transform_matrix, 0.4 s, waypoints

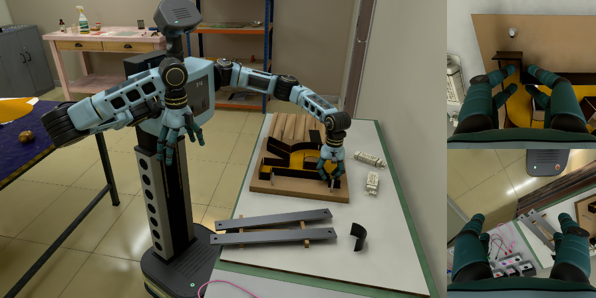R 337 -270 326, 0 0 -100, 0 100 0, 112, tips 19 -66 131, 19 66 131, -19 66 131, -19 -66 131. L 593 222 69, 0 0 -100, -90 -43 0, 17, tips 19 16 131, 19 -17 131, -19 -15 131, -19 15 131. Base. Camera 957 -815 794, -56 66 -50, 77 63 -3
right matrix: -1.000 0.000 -0.002 0.337 0.000 1.000 0.000 -0.270 0.002 0.000 -1.000 0.326; gripper: 0.112; thumb: 0.019 -0.066 0.131; index: 0.019 0.066 0.131; middle: -0.019 0.066 0.131; ring: -0.019 -0.066 0.131
left matrix: 0.429 -0.903 -0.004 0.593 -0.903 -0.429 0.000 0.222 -0.001 0.003 -1.000 0.069; gripper: 0.017; thumb: 0.019 0.016 0.131; index: 0.019 -0.017 0.131; middle: -0.019 -0.015 0.131; ring: -0.019 0.015 0.131
base: 0.000 0.000 0.000

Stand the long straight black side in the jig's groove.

left matrix: 0.485 -0.874 -0.003 0.584 -0.874 -0.485 -0.001 0.226 -0.001 0.003 -1.000 0.128; gripper: 0.019; thumb: 0.019 0.018 0.131; index: 0.019 -0.018 0.131; middle: -0.019 -0.018 0.131; ring: -0.019 0.017 0.131
